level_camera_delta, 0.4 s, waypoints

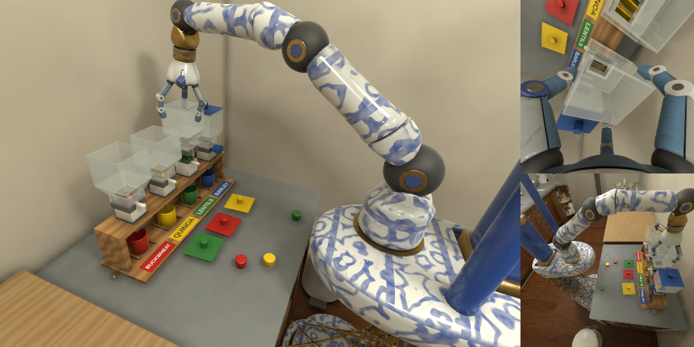R -216 263 777, -13 99 5, -93 -14 35, 95, tips 0 -54 147, 50 27 146, -49 27 146. Base. Camera 609, 4 51 86, 100 -7 0

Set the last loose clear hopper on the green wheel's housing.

R500507500500500501485t500530494i454479486m546479486 B500500500
